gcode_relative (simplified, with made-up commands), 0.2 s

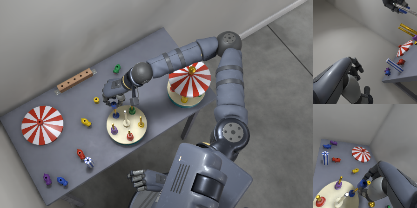R 484 -130 984, -10 16 -98, 81 59 1, 8, tips 15 31 124, 16 62 126, 7 45 62, -10 43 56, -22 42 51. L 240 44 931, 51 61 -60, -63 -21 -75, 25, tips 16 -19 107, 17 -75 107, 6 -43 74, -10 -40 66, -21 -39 59. Base. Camera 104 154 2216, 19 -30 -94, -77 -63 4

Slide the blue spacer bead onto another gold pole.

T1 G91 G1 X0.2 Y0.1 Z-5.4 A0.5 B-0.1 C0.0 S0.0
T2 G91 G1 X0.0 Y0.0 Z0.0 A0.0 B0.0 C0.0 S25.0
